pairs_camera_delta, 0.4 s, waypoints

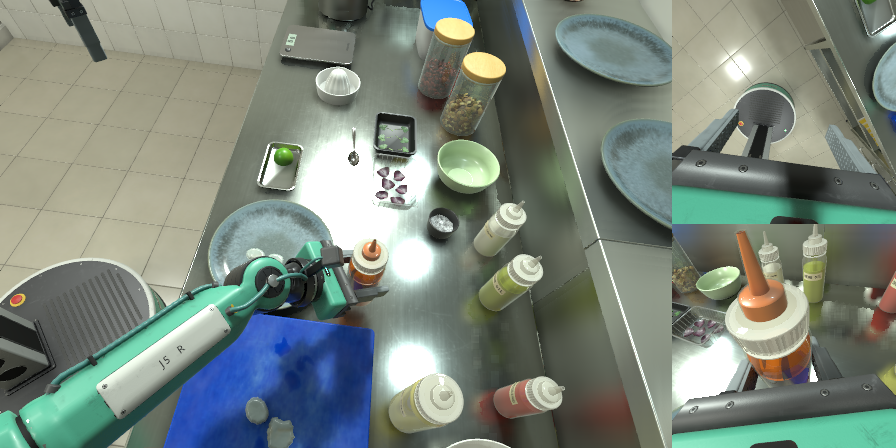R 59 83 611, 79 0 61, 38 79 -48, 57. L -416 -313 601, -7 53 84, 62 68 -38, 110. Camera 672, 7 -53 -84

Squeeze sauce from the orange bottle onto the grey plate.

R: position x=-8 y=-2 z=-7 rotation rx=-2.6 ry=+0.1 rz=-3.8 grip=-4 | L: position x=-1 y=+0 z=+0 rotation rx=+0.0 ry=+0.1 rz=-0.1
